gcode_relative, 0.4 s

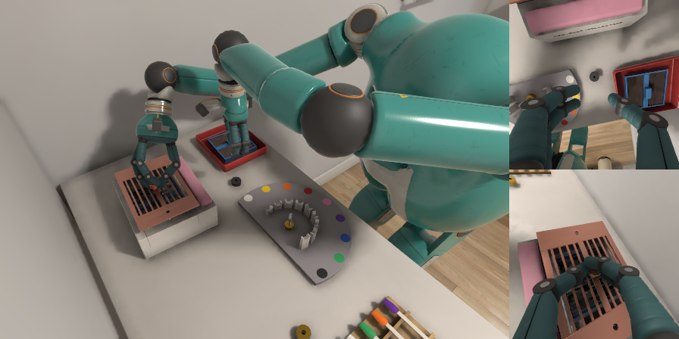R 637 -113 120, 27 67 -70, 96 -12 25, 2, tips 0 -14 145, 12 -6 142, -12 14 146. L 436 -158 141, 0 0 -100, 2 -100 0, 40, tips 0 29 146, 12 -28 146, -12 -28 146. Base. Camera 589 418 629, -24 -68 -69, -95 32 2

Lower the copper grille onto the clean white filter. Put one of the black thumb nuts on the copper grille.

T1 G91 G1 X1.2 Y1.3 Z-2.2 A0.0 B0.0 C0.0 S0.0
T1 M100 (index) 0.0 -1.0 -0.3
T1 M100 (middle) 0.0 1.1 0.9
T2 G91 G1 X0.0 Y0.0 Z0.0 A0.0 B0.0 C0.0 S40.3
